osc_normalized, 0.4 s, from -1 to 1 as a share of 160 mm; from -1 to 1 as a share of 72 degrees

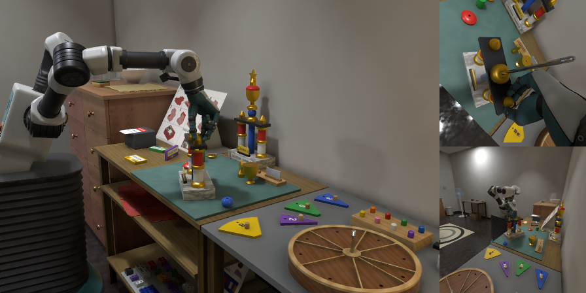R 498 -568 924, -26 -26 -93, 88 32 -34, 19, tips 15 31 124, 24 67 125, 7 64 125, -10 41 66, -21 39 59. Base. Camera 4 -1609 1210, 46 85 -27, 88 -48 0

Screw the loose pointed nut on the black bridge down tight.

[0.003, 0.004, 0.001, 0.001, 0.000, -0.028, 0.93, 0.000, 0.027, -0.008, -0.002, -0.017, -0.006, 0.000, -0.027, -0.007, 0.000, 0.000, -0.030, 0.004, 0.000, -0.021, 0.000, 0.000, 0.000]
